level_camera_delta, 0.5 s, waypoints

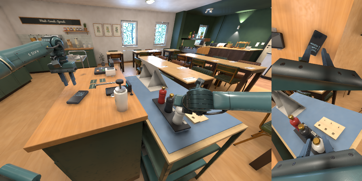R 243 295 364, 27 65 71, 94 -1 -35, 38. L -386 235 481, 1 100 1, -98 1 -20, 34. Base. Camera 1309, 0 51 86, 100 0 0

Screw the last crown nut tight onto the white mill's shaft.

R502502502435502524500 L500500500 B500500500
